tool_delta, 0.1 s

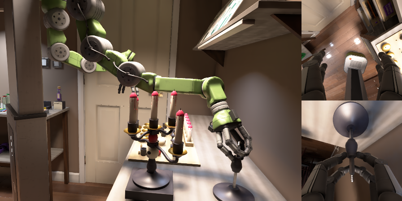R 295 268 619, 28 77 -58, 90 -1 43, 18, tips 18 -17 146, 18 17 146, -18 7 142, -18 -7 142. L -151 205 1461, 0 100 0, 76 0 -65, 126, tips 18 74 147, 18 -74 147, -18 -74 147, -18 74 147. Base. Camera 1217, 1 17 99, 100 -4 0

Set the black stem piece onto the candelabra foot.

R522499525500500500485t500512496i500483494m500495499r500505499 L500500500500500500500 B500500500
